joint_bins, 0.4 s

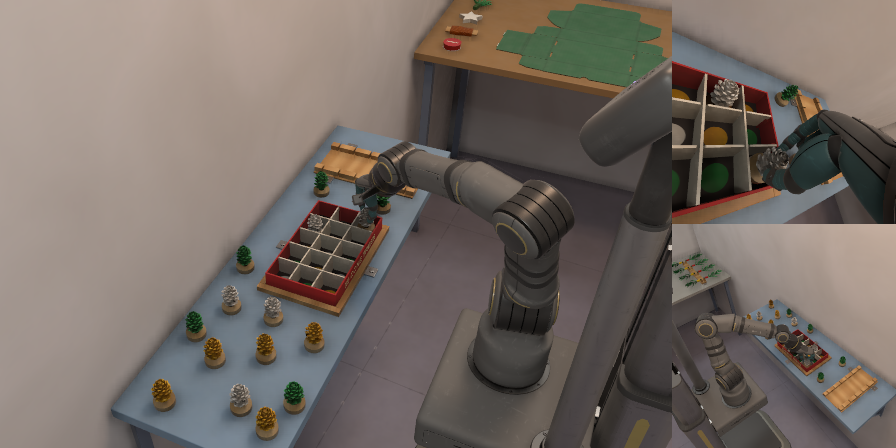R joints -102 24 -127 128 10 32 15, 402 -141 62, -1 0 -100, 71 -70 -1, 13, tips 13 22 104, 13 57 105, 6 38 53. Torso joints 420. Base. Camera 13 876 966, 31 -69 -65, -91 -41 0

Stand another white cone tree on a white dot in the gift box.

131 127 132 130 127 124 129 38 127 118 130 127 138 130 128 128 128 128 128 128 128
